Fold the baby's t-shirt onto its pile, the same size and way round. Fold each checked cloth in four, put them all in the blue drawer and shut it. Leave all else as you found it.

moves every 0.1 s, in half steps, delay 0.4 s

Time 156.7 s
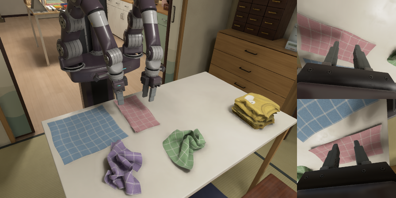C534 R471641453509600503466500594040e434528478 L503641463490599493561500421039e495531510

R502500500 L498500504500504500500
R500498500500498500500
hold
hold
R500506502 L496506502
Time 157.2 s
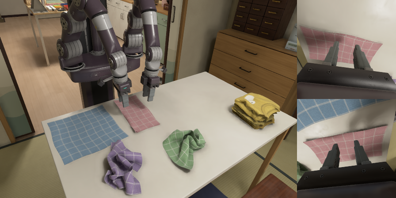C534 R476643452509599505452500588040e438531476 L503643466490599495548500412039e496531510

R500516500 L494516500
R502526498498500500500 L492526498
R504532496498498502500 L488532496500498498500
R506538496 L486538498
R506540498 L486538498500498498500
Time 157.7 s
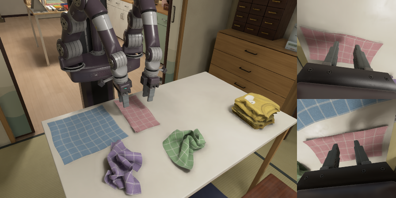C534 R476643452509599505452500588040e438531475 L503643466491599495548500412039e495531509

R504534498 L490534498
R500526500498498500500 L494526500
R500520500 L496520502
R500514502 L498512502
R500510502 L498510500
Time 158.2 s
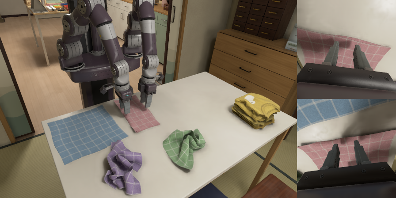C534 R478654450508600505451499587040e445538471 L500654465492600495550500413039e495538502

R498508500 L498508500
R498506500 L498506502
L500506502
hold
hold
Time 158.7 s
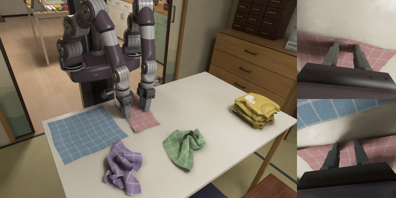C534 R478659450508600504450500587040e446541470 L499658465492600495550500413039e495540500

hold
R498504502500500500494 L498506502500500500494
hold
L500506500
hold
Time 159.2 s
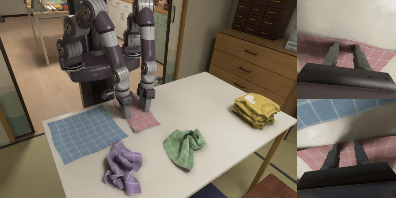C534 R478659450508600504450501587039e447541469 L499659465492600496550500413039e496541500

R498504502502500500493 L500506500500500500493
hold
hold
L500506500498500500500
R498504502500500502494 L500506500498500500494
hold
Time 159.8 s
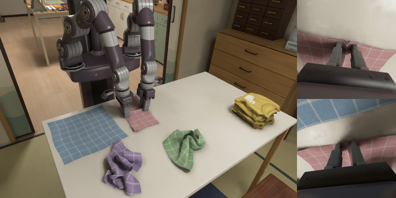C534 R478659450508600504450501587027e447542469 L499659465492600496550500413027e495541499

hold
hold
R498504502502500500493 L500506500500500500493
hold
hold
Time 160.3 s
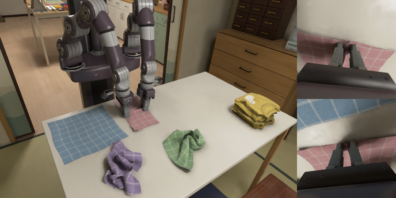C534 R478659450508600503450501587021e447542469 L499659465493600496550500413022e495541499

hold
R498504504500500502495 L500506502498500500494
hold
hold
hold
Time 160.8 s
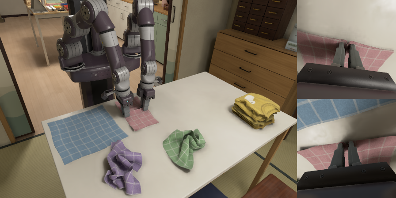C534 R478659450508600504450501587015e447542469 L499659465493600496549500413015e495541499

R496504502502500500497 L498506502500500500497
hold
hold
hold
hold
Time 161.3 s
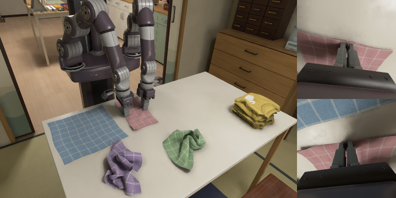C534 R478659450508600504450501587004e447542469 L499659465493600496549500413004e495541499

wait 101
R496496502 L500498502
R496486502 L500488502
R498472502498500500495 L500472502
R500458502 L500458502498500500500
R500446504 L500446502
R500440502498500500500 L502440502498500498500
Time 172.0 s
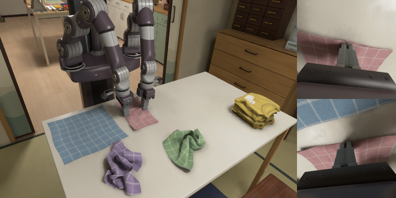C534 R478658450508600504450500587004e446541470 L499658465493600496549500413004e495540500

R502436502498500498500 L502436502498500498500
R502434502498500498500 L500434502498500498500
R502436502 L502436502498500498500
R502440502498500500500 L502440502498500498500
R502446502496500498500 L502446500498500498500
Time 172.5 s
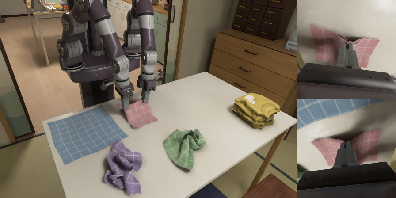C534 R478645450508600502450502587003e441534474 L500645465493600494550498413004e493533507

R502454502496500498500 L502454500498500498500
R502466502 L502466502496500498500
R504478502496500498500 L504476502
R510490504 L510488504496500498500
R516496504496498498500 L516496506496498498500
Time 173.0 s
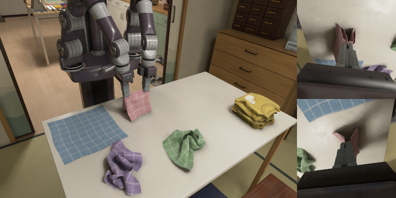C534 R479629450510599500451505587003e433525481 L500629465495600491550495413004e490525518

R526498506494496496500 L526500510496498496500
R538500510494496494500 L536500512494496494500
R548500514494496494500 L546498516494496494500
R556498517492494492500 L554498521494494494500
R566498517492494492500 L564498523492494494500
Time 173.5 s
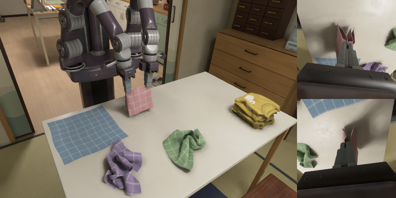C534 R482625451512599497450509586003e431524484 L503625466497599488550491414004e490522522

R572498519492494492500 L570498525492492492500
R578500521492492490500 L574498527492492490500
R582498521492490490500 L578498529492492490500
R584498521492490490500 L582498529492492490500
R588498521492492488500 L584498529492490490500
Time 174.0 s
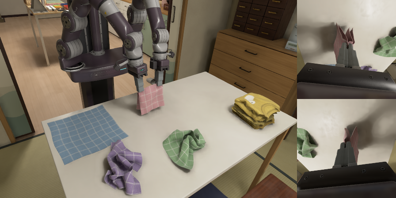C534 R497625455518598491447517583003e438526486 L518625470502598481554483417004e494521526

R588498521492490488500 L584498529492490490500
R586498523492490488500 L582498531492490490500
R584498523492490488500 L582498531494490490500
R582498521494490490500 L580498529494492490500
R578498517494492490500 L574498527494492490500
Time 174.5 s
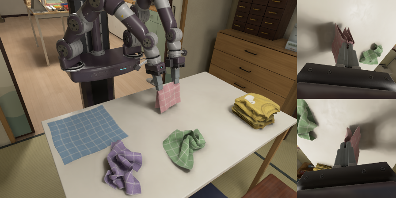C534 R521625460527595486442528576003e449533488 L540625477512596474558472424003e501522530

R572498517494492490500 L568498525494492490500
R566498517494492490500 L562498525496492492500
R558498515494494492500 L556498523496492492500
R548498510496494494500 L546498518496494492500
R538498508496494494500 L536498514498496494500
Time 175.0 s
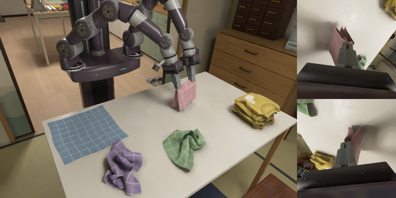C534 R544625465536592483438537569003e461543491 L562625484521593468562462431003e510524533

R524500504 L524496510500496496500
R512500502 L514498506
R500502502 L502502506500498498500
R494506502 L494508508
R488514506 L490516510
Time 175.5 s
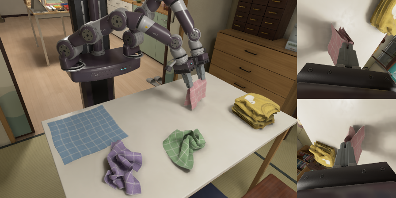C534 R558625469542589482437543564003e468553493 L576625488527590466563457435003e516526535

R484520510 L488522512
R482524512 L484524516
R480526512 L482524518
R478526514 L482524518
R476526516 L480526520502500500500e510504500
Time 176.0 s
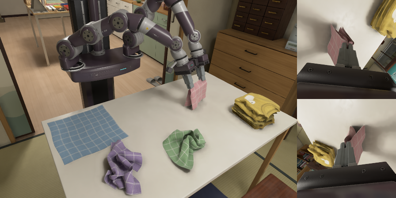C534 R559628471543589482437544564003e469555493 L576628490528590467563457436003e518527535

R474528520502500502500 L476528524504500502500e508506498
R470530522504500504500 L472530526504500504500e506508500
R468530524504500506500 L472532528504500504500e504510504
R468530526504500506500e498500504 L470530528504500504500e498516506
R470530524e504494508 L470530528504500504500e494518508
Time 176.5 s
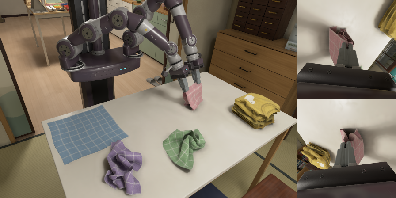C534 R554635475543589482437544564003e469553495 L572636495528590467564457436003e519528535

R470526522502500504500e504494508 L472526526504500502500e492518508
R470526522504500504500e502498508 L474526526504500502500e492518508
R470528522504500504500e502502508 L474526524504500502500e490520508
R470526522502500504500e502502508 L474526524504500502500e490518510
R470524522502500504500e500504510 L472526526504500504500
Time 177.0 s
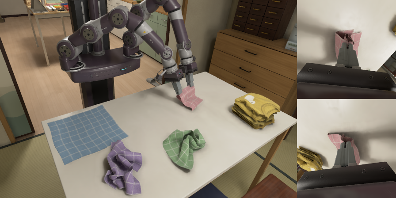C534 R547644482540591485435539565003e468552498 L565644502524592470565462434003e519532536

R472524522504500504500 L474524526504498504500
R472524522504500504500 L476522524504498502500
R474522520502500504500 L478518522504500502500
R478518516502500504500 L480516518
R482512510e504502502 L486512514e490514508
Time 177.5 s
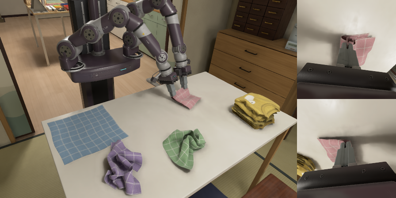C534 R541652489537592488434535567003e468552500 L558652508521594473566466433003e516537539

R486506506e504500502 L490506508502500500500e492510506
Le498504502
R494502500 L498500502
hold
hold
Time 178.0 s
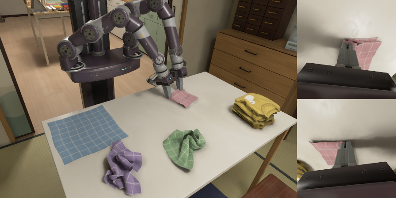C534 R536656493535593491433532567003e468552502 L553657513520595475567468433003e513541542

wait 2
R492500500502500504500 L496496504502500502500
R488500504504500506500 L494496506504500504500
R484502508506502508500 L490498510506500506500
R482500510506502508500 L486498512508500506500
R482500512506500510500 L486498512508500506500
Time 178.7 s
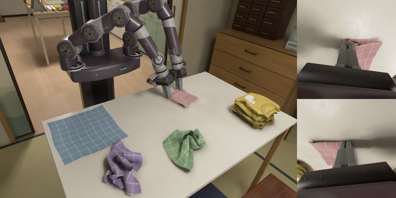C534 R536657494535593491433531567003e469552502 L553657513519595475567469432003e513541542

R482502512508500510510 L488498512508500506505e514492492
R486502508508500508506 L490500510506500506500
R488500506506498506514 L492498506506500506509
R492498506506500506500 L492498506506500506500
R492498506506500506500 L492500506506500504500
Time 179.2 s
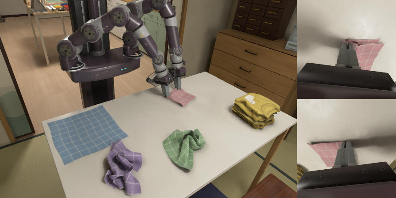C534 R533657496530595495432525569003e468551502 L550657516514597480568476431003e516538540

R488498510504500506500 L488498510506500504500
R486496514504500506500 L484498512506500506503
R482496516506500506500 L482498514504500506500
R482496516506500506504 L482498516504500506500
R482496514506500506500 L484496514506500506500
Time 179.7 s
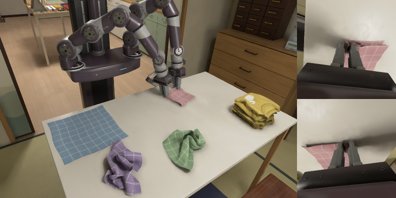C534 R531657498523597502431515570017e469551501 L548657518509599487569485430016e521535537

R486494510506500504500 L488494510506500504503
R492484502504500502500 L494482506504500504500
R494468496502500502504 L500468504502500504503
R494452494502500504500 L504454504502500502500
R494446494504500504500 L506446502504500502500
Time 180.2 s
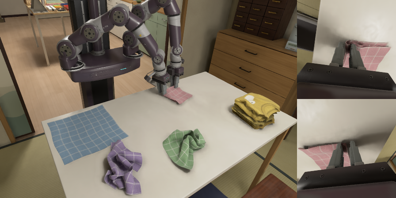C534 R527656502518598506430509571021e468550502 L545657522503600491570491429019e523534537

R498452494 L506452502
R498464494 L504464502
R498480498 L502480500
R498494500
L498498500
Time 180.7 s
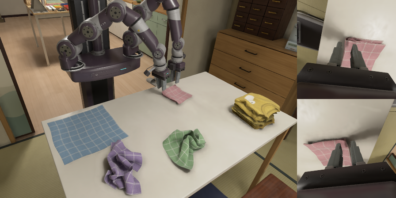C534 R526647501515598509430504571025e464545501 L545647523501600494570496429025e518527539

hold
hold
hold
R496498500 L496498500
hold
